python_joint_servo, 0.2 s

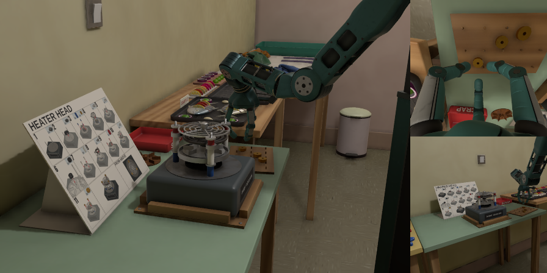R joints 64 31 71 -40 -97 -100, 225 -455 67, 0 1 -100, 88 48 1, 37, tips 0 -27 152, 23 13 153, -23 13 153. Torso joints 720. Base. Camera 937 830 517, -39 -87 -30, -91 41 1
arm.servo_j([1.115, 0.541, 1.233, -0.700, -1.699, -1.738])
arm.gripper.move(0.037)
arm.move_thumb(0.000, -0.027, 0.152)
arm.move_index(0.023, 0.013, 0.153)
arm.move_middle(-0.023, 0.013, 0.153)
torso.move(0.720)
base.move(0.000, 0.000, 0.000)

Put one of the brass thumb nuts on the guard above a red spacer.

arm.servo_j([1.117, 0.545, 1.210, -0.703, -1.693, -1.712])
arm.move_thumb(0.000, -0.027, 0.153)
